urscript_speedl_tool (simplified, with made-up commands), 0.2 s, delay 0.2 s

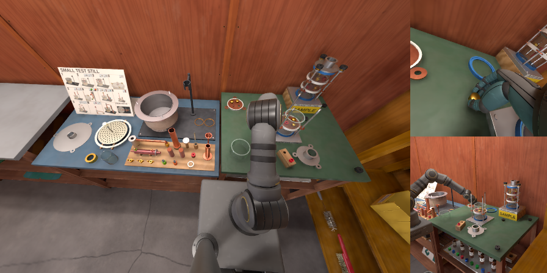R 358 650 588, -15 98 14, 69 0 72, 16, tips 13 23 105, 18 51 106, 3 53 105. Base. Camera 666, 0 84 54, 100 0 0

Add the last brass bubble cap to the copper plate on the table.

speedl(in_tool([0.108, -0.052, -0.027, -0.03, 0.01, 0.12]), a=5)
rq_move(252)
set_thumb([-0.004, -0.006, -0.001])
set_index([0.000, 0.000, 0.000])
set_middle([0.000, 0.000, 0.000])
set_base([0.000, 0.000, 0.00])
